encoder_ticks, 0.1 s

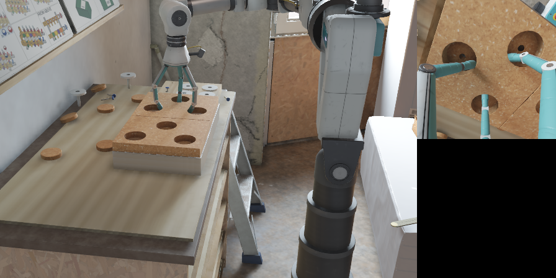R joints 88 74 -94 101 -93 84 118, 466 -380 82, 0 0 -100, 1 100 0, 70, tips 0 -28 198, 43 21 199, -43 21 199. Torso joints 387. Base. Camera 167 1117 690, 12 -90 -43, -99 -14 1
3054,2888,980,3194,994,3002,3386,70,0,-28,198,43,21,199,-43,21,199,387,0,0,2048

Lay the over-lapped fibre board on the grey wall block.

3055,2890,978,3198,995,3000,3389,72,0,-28,198,44,24,199,-45,24,199,387,0,0,2048
